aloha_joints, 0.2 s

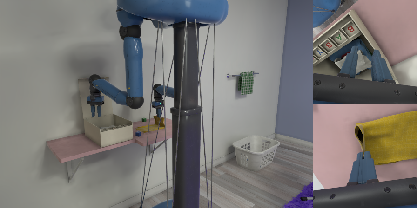R joints -2 -6 103 -2 -96 5, 407 -211 94, 0 -4 -100, 4 100 -4, 2. L joints 20 -8 123 2 -110 -65, 385 318 199, 9 0 -100, 70 71 6, 30. Torso joints 824. Base. Camera -949 846 556, 78 -59 -21, -61 -79 -1
[0.357, -0.136, 2.144, 0.034, -1.914, -1.126, 0.32, -0.043, -0.112, 1.792, -0.040, -1.673, 0.079, 0.02, 0.824, 0.000, 0.000, 0.000]

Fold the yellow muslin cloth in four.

[0.358, -0.136, 2.144, 0.035, -1.914, -1.126, 0.32, -0.156, -0.097, 1.796, -0.075, -1.701, 0.186, 0.00, 0.824, 0.000, 0.000, 0.000]
